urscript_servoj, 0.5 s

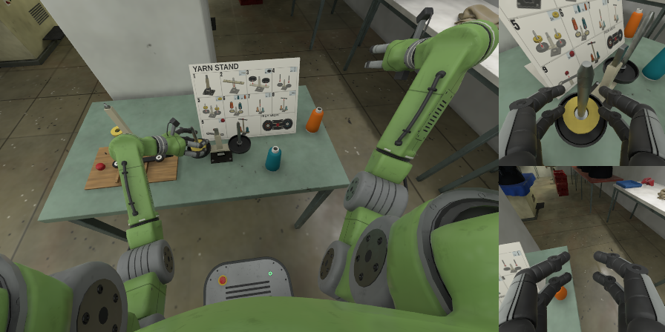R joints 34 4 80 58 51 -103 109, 620 -470 350, 83 -18 -53, -21 -98 0, 34, tips 19 -24 146, 18 26 146, -18 25 147, -18 -25 147. L joints 13 -21 68 64 77 -99 64, 588 124 98, 52 -62 -59, -76 -65 2, 49, tips 19 32 146, 18 -33 146, -18 -34 147, -18 34 147. Torso joints 590. Base. Camera 102 -9 662, 53 -6 -85, -12 -99 0
servoj([0.5999, 0.0696, 1.3995, 1.0047, 0.8881, -1.8060, 1.8992]) # right
rq_move(186) # right
set_thumb([0.019, -0.024, 0.146]) # right
set_index([0.018, 0.026, 0.146]) # right
set_middle([-0.018, 0.025, 0.147]) # right
set_ring([-0.018, -0.025, 0.147]) # right
servoj([0.2189, -0.3612, 1.1783, 1.1218, 1.3427, -1.7236, 1.1254]) # left
rq_move(155) # left
set_thumb([0.019, 0.032, 0.146]) # left
set_index([0.018, -0.033, 0.146]) # left
set_middle([-0.018, -0.034, 0.147]) # left
set_ring([-0.018, 0.034, 0.147]) # left
set_torso([0.590])
set_base([0.000, 0.000, 0.0000])

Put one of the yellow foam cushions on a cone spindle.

set_thumb([0.019, -0.025, 0.146]) # right
set_index([0.018, 0.025, 0.146]) # right
servoj([0.2189, -0.3615, 1.1634, 1.1193, 1.3363, -1.7066, 1.1055]) # left
rq_move(154) # left
set_thumb([0.019, 0.033, 0.146]) # left
set_middle([-0.018, -0.012, 0.142]) # left
set_ring([-0.018, 0.012, 0.142]) # left
set_base([0.000, 0.000, -0.0005])
